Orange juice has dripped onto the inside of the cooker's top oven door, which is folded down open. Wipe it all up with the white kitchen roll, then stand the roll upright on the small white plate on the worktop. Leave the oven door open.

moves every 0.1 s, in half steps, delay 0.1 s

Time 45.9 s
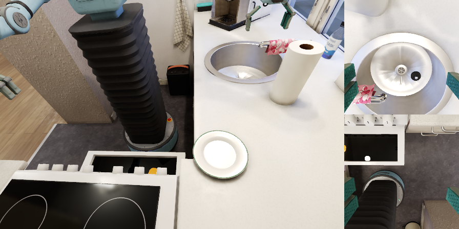C546 R345570358500600500400500509120e350532414 L583571422500600500400500509120e532520454

hold
L502498494499496497500
L507496488495490496500
L512494477490482492500
L515492467486472488500
L519490463484468487500
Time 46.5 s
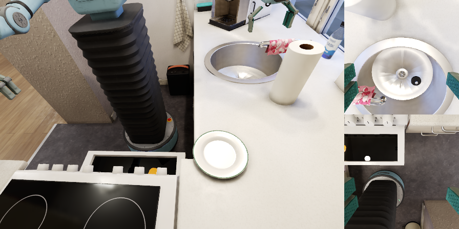C546 R345570357500600500400500509120e350531414 L585570419504600496400504499120e532520454

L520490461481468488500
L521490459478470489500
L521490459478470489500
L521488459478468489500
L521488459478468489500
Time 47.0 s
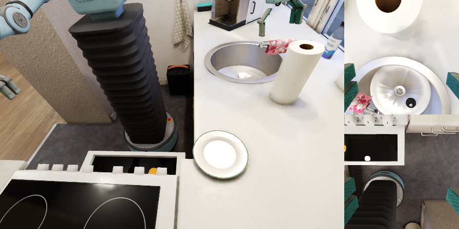C546 R345570357500600500400500509120e350531414 L590567409518597483406512469120e533521455

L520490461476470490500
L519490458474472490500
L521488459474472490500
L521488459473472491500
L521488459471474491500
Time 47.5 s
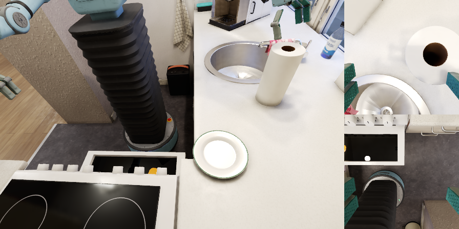C546 R345570357500600500400500509120e350531414 L594565399531591472417511445120e533521456

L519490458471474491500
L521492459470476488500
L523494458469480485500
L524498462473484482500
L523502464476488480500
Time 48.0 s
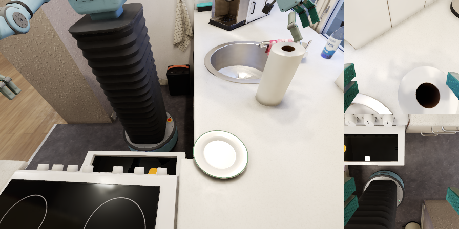C546 R345570357500600500400500509120e350531414 L600563388548577458434500425120e533523457

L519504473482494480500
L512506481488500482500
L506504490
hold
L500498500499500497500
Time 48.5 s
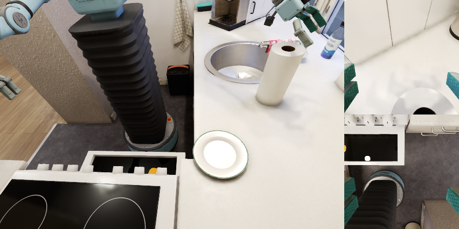C546 R345570357500600500400500509120e350531414 L603564383559565452437500422120e532527458

hold
hold
L497500501499500502500
L489494500498494506500
L477488499499490508500
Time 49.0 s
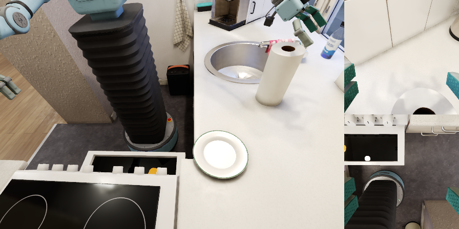C546 R345570357500600500400500509120e350531414 L603564383559564452437500422120e532527458

L453488498503486508500
L436496502510484508500
L439520508510486506500
L453544509507488505500
L475564507
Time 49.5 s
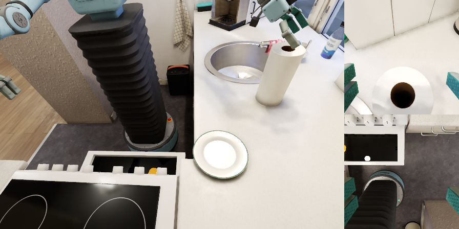C546 R345570357500600500400500509120e350531414 L591565383562569463448500415120e534524461

L492574503
L499574502501500503500
L500564500
L498546499
R497500501 L496528500
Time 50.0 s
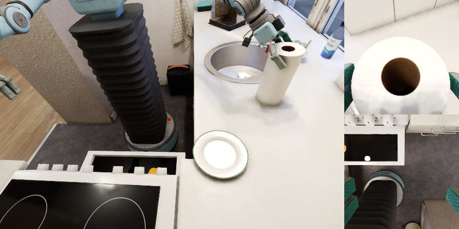C546 R345570357500600500400500509120e350532414 L589583384561571465450500413120e530536460

L497512501
hold
hold
L500500500500500500460
L500500500500500500460
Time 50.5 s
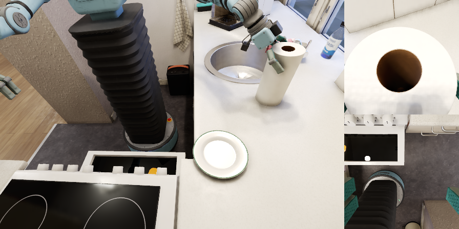C546 R345570358500600500400500509120e350532414 L589585384561571465450500414120e529539459

L500500500500500500460
L497498501500500500469
hold
L500502500
hold
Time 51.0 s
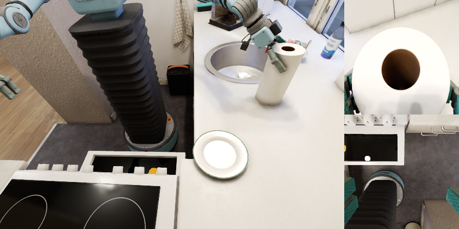C546 R345570358500600500400500509120e350532414 L588584384561571465450500413083e529538459

L504506500499500502500
hold
L503506499499500502493
hold
hold
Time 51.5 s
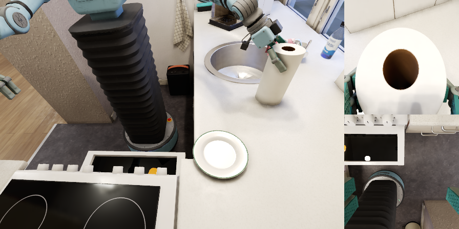C546 R345570358500600500400500509120e350532414 L588584384561571465450500413081e529538459

hold
L491490490500502500500
L476472480500504500500
L454454464500512500500
L433448453500520500500
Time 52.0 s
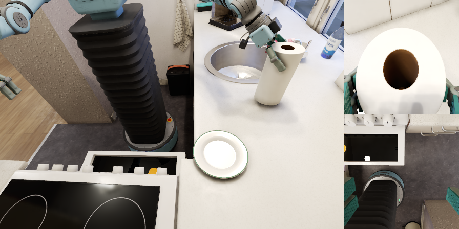C546 R345570357500600500400500509120e350532414 L585581381560571464448501415081e530537459

L418450447500526500500
L411456447497530501500
L407464447497534501500
L405470451499538502500
L404476455499540502500
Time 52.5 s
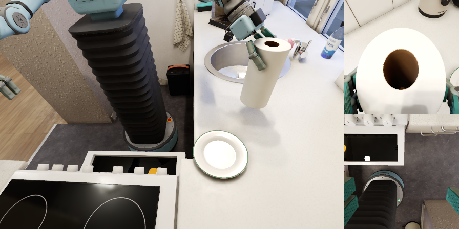C546 R345570358500600500400500509120e350532414 L565570369551571452431501428081e529537457

L402480459500540500500
L404484461497540501500
L404486466497538501500
L408490472499538502500
L409494474500538500500
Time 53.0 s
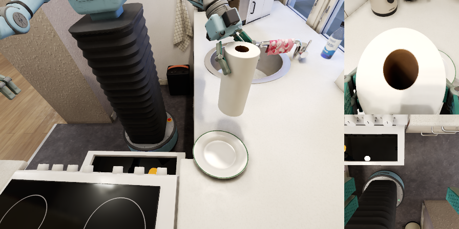C546 R345570357500600500400500509120e350532414 L538566358530571436409501458081e526542453

L408498476500540500500
L409500479499540502500
L409506480499540502500
L411508481499538502500
L410514483499538502500
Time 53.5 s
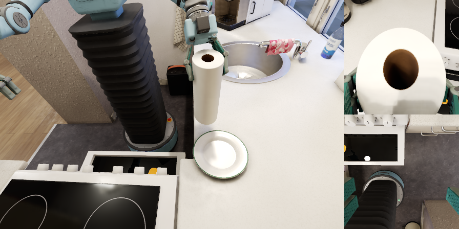C546 R345570357500600500400500509120e350532414 L514567352507571430400501491081e519550447

L407522484499538502500
L408532482500538504500
L409544480500538504500
L412554478499534502500
L417564475498530499500
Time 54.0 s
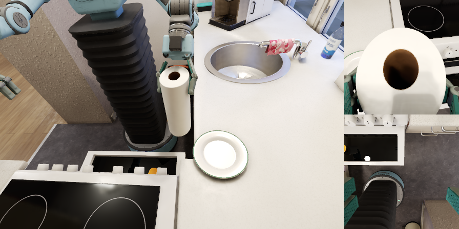C546 R345570357500600500400500509120e350532414 L490575347481571432403499525081e508559441

L426572475500524500500
L432578475503516499500
L437582475503510499500
L441582474503504499500
L448576475
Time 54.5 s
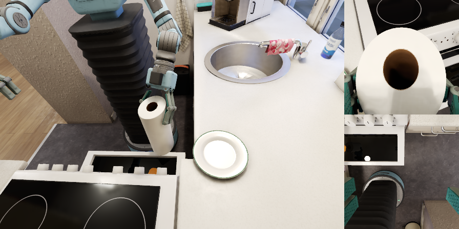C546 R345570357500600500400500509120e350532414 L472596340470572437409499542081e490568435

L455566478503496499500
L465548484
L478528491499496497500
L490514498
L497504501
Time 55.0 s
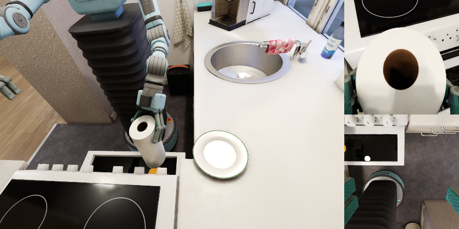C546 R345570357500600500400500509120e350532414 L463609335472573437408499540081e477570431

hold
hold
hold
R500504500 L500504500
R499514502e500514500 L500512500e501514498
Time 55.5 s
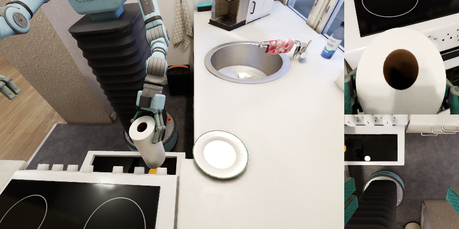C546 R345570357500600500400500509120e350532414 L463610335473573437408500539081e476570431

R499526502e500528500 L499524502e501528498
R499536502e500540500 L499536502e500540500
R500544500e500542500 L500544500e501542498
R500550500e500546500 L500548500e501542498
R500546500e500544500 L500542500e501542498
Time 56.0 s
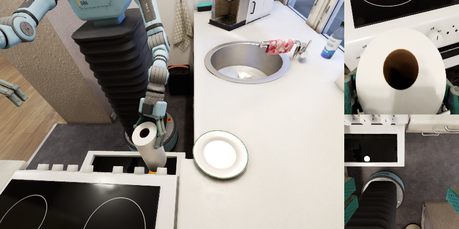C546 R345580357500600500400500509120e350539414 L463619335472573437408499540081e476577431

R499544502e500544500 L500542500e501542498
R499538502e500540500 L501538503e501540498
R499536502e500540500 L501536503e502540501
R500536500e500538500 L500536500e500540500
R500540500e500542500 L500540500e501542498
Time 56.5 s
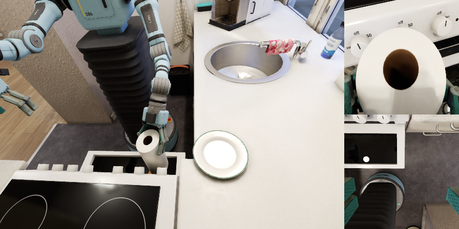C546 R345591357500600500400500509120e350550415 L463631335473573437408500539081e476588431

R500542500e500542500 L500540500e500542500
R500540500e500542500 L499540502e502542501
R499540502e500542500 L499540502e500540500
R499538502e500540500 L499538502e500540500
R499540502e500540500 L500538500e501540498
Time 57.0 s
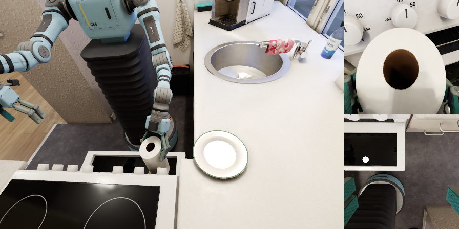C546 R345602357500600500400500509120e350561415 L463642335473573437408500539081e476599431

R500540500e500542500 L500540500e501542498
R500542500e500544500 L500542500e500542500
R500540500e500542500 L501540503e502542501
R502538501e500540500 L501536503e502540501
R501540503e500540500 L499538502e501540498
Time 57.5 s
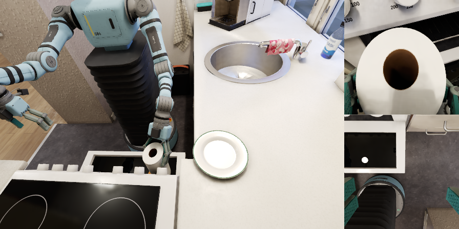C546 R345612357500600500400500509120e350572415 L463652335473573437408500539081e476610431

R499538502e500540500 L500536500e501540498
R498534499e500538500 L500534500e501540498
R500530500e501534498 L500528500e503540499
R499522502e501528498 L500520500e503532499
R499510502 L500508500
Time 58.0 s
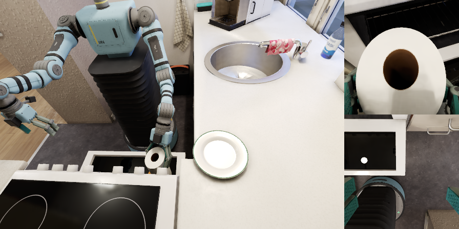C546 R345622357500600500400500509120e350583414 L463662335473573437408500539081e476621431

L499502502
hold
hold
R500500500
hold
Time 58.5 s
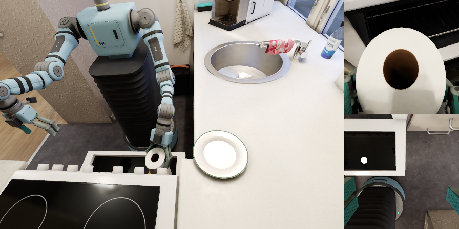C546 R345623358500600500400500509120e350584414 L463662335473572437408500539081e476622431

L503508499
L507514494
L508512490
L508508490
L507504492499500497500
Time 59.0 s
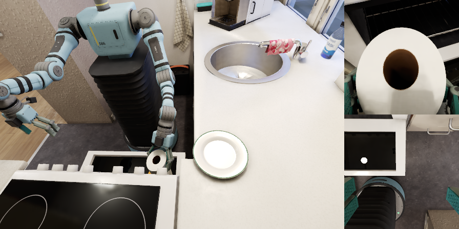C546 R345623357500600500400500509120e350584414 L464665333472572437408499540081e476621430

L504500495
L500498496
L498500495
L493502497500502500500
L487502501
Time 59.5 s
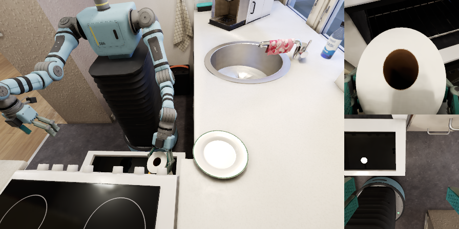C546 R345623357500600500400500509120e350584414 L464666332473573437408500540081e476620428

L480500503499502502500
L471500503499504502500
L464502505499506502500
L462502504500506500500
L464500505500506500500
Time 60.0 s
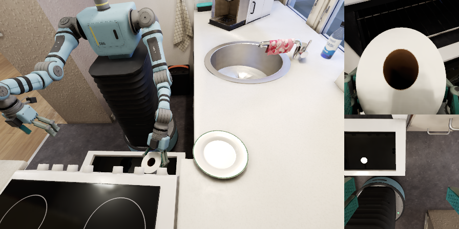C546 R345623357500600500400500509120e350584414 L457666332470573438410500543081e473620428

L462500504500508500500
L462502504499508502500
L462500504499506502500
L462500504500506500500
L461500506500506500500
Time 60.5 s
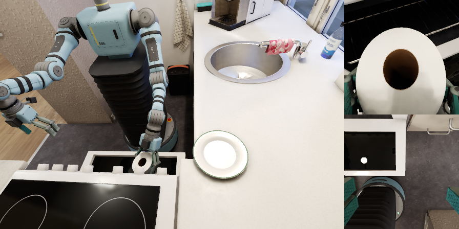C546 R345623357500600500400500509120e350584414 L447667333467573440412500548081e468621428

L461500506500506500500
L462500504499506502500
L460502503499508502500
L462500504500508500500
L461500506500506500500
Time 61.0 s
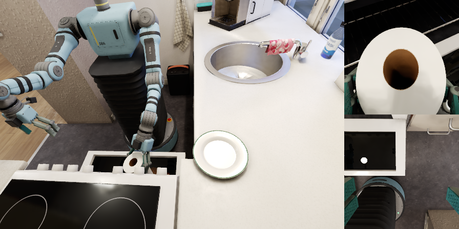C546 R345623357500600500400500509120e350584414 L437667334463572442416500554081e462621427

L464500505500506500500
L461502506499506502500
L462500504499506502500
L462500504500506500500
L462500504500506500500
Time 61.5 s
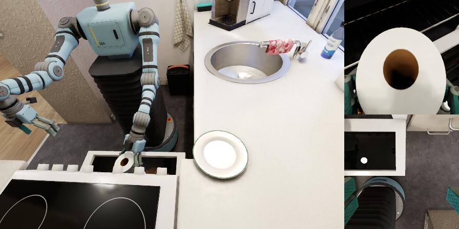C546 R345623357500600500400500509120e350584414 L427668335460572444418499558081e457621427

L461502506500506500500
L461502506500506500500
L462502504500506500500
L462502504499506502500
L461504506501508503500
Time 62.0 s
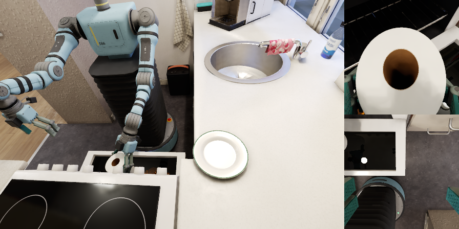C546 R345623358500600500400500509120e350584414 L417668336457572446422500562081e451618426

L461504506
L462502504499506502500
L459502505500506500500
L466504504500506500500
L475502503
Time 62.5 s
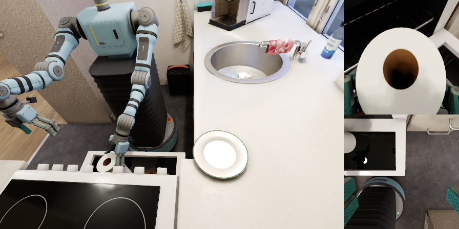C546 R345623358500600500400500509120e350584414 L406668337454572449426500567081e446615424

L486502503
hold
hold
hold
hold
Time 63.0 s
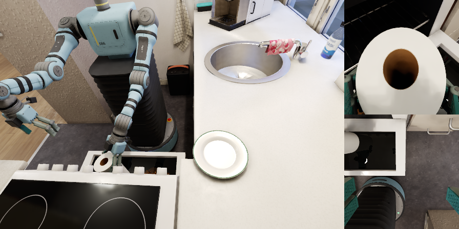C546 R345623358500600500400500509120e350584414 L404668337453572449426499568081e445614424

hold
hold
hold
hold
hold
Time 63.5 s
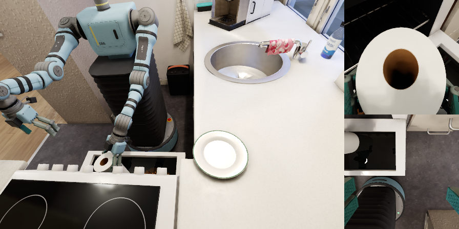C546 R345623358500600500400500509120e350584414 L404668337453572449426499568081e445614424

hold
hold
hold
hold
hold
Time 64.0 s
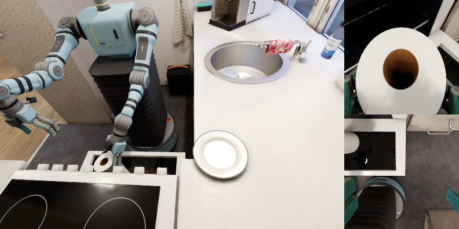C546 R345623358500600500400500509120e350584414 L404668337453572449426499568081e445614424

hold
hold
hold
hold
L504502501
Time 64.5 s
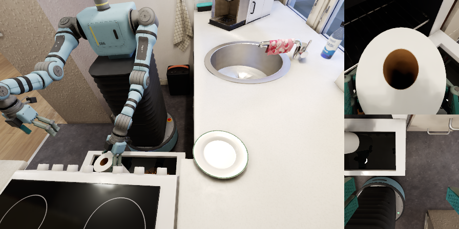C546 R345623358500600500400500509120e350584414 L404668337453572449426499568081e445614424

L511502504
L525502508500498500500
L543502511500494500500
L553500513500492500500
L556500510500492500500
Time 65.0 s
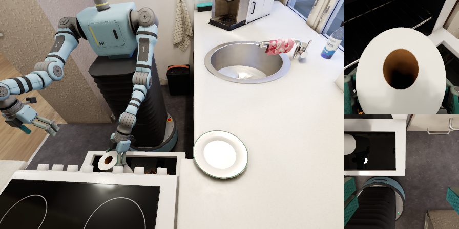C546 R345623358500600500400500509120e350584414 L410668339454572448425499566081e447618427

L554500505500494500500
L553502502501494498500
L548502500500492500500
L546502499500492500500
L541502499501492498500
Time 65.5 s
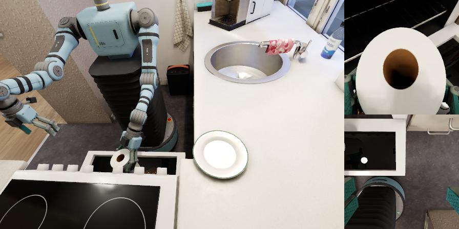C546 R345623358500600500400500509120e350584414 L423668340457572445420499561081e454624431

L540502497501494498500
L538500496500494500500
L540502497500494500500
L538502496499492497500
L538502496499494497500
